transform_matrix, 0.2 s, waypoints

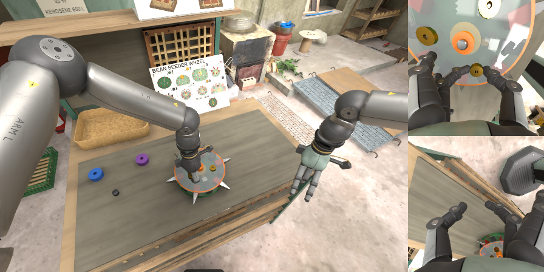R 477 -359 140, -1 1 -100, -90 43 1, 34, tips 0 -27 145, 23 102 129, 0 25 147, -23 101 131. L 502 50 84, 1 1 -100, -89 -46 -1, 21, tips 0 21 145, 23 -78 145, 0 -17 146, -23 -78 145. Base. Head 0 48. Camera 134 -3 727, 67 0 -75, 0 -100 0
right matrix: -0.427 -0.904 -0.006 0.477 -0.904 0.427 0.005 -0.359 -0.002 0.008 -1.000 0.140; gripper: 0.034; thumb: 0.000 -0.027 0.145; index: 0.023 0.102 0.129; middle: 0.000 0.025 0.147; ring: -0.023 0.101 0.131
left matrix: 0.460 -0.888 0.010 0.502 -0.888 -0.460 0.010 0.050 -0.004 -0.013 -1.000 0.084; gripper: 0.021; thumb: 0.000 0.021 0.145; index: 0.023 -0.078 0.145; middle: 0.000 -0.017 0.146; ring: -0.023 -0.078 0.145
base: 0.000 0.000 0.000
head: 0.001 0.837

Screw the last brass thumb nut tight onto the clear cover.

right matrix: -0.427 -0.904 -0.007 0.477 -0.904 0.427 0.004 -0.358 0.000 0.008 -1.000 0.140; index: 0.023 0.103 0.129; middle: 0.000 0.025 0.146; ring: -0.023 0.103 0.129
left matrix: 0.614 -0.789 0.007 0.503 -0.789 -0.614 0.013 0.051 -0.006 -0.013 -1.000 0.084; gripper: 0.022; middle: 0.000 -0.018 0.146; ring: -0.023 -0.077 0.146
